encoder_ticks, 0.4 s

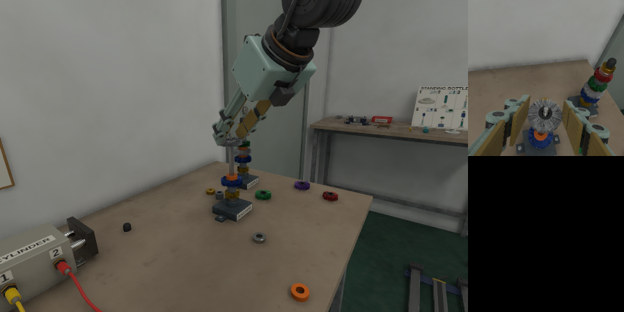R joints 44 30 138 150 34 8, 622 -433 221, 66 -24 -71, -34 -94 0, 56. Torso joints 164. Camera 266 49 351, 56 -77 -30, -81 -58 -2
2545,2392,3615,3755,2438,2143,56,164

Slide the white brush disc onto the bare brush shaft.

2544,2467,3624,3805,2511,2080,46,164
